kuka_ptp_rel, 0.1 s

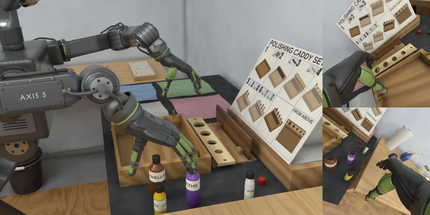R joints 41 114 -37 116 102 -52 13, 370 -469 212, 0 0 -100, 100 0 0, 96, tips 15 -12 123, 21 106 124, 4 106 125, -13 107 122, -28 104 102. L joints 95 14 -80 94 -121 93 -104, 523 -20 202, 0 0 -100, -100 0 0, 96, tips 15 12 123, 21 -106 124, 4 -106 125, -13 -107 122, -28 -104 102. Torso joints 373. Base. Camera 282 -1050 591, 15 91 -39, 98 -18 -5

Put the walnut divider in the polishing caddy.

R: PTP_REL {A1 -0.03, A2 -0.06, A3 -0.01, A4 -0.09, A5 0.00, A6 -0.01, A7 -0.05}
L: PTP_REL {A1 -0.01, A2 -0.07, A3 -0.02, A4 -0.11, A5 -0.01, A6 -0.02, A7 -0.04}
SET_base({forward 1.5, left -15.1, turn_left 0.39})
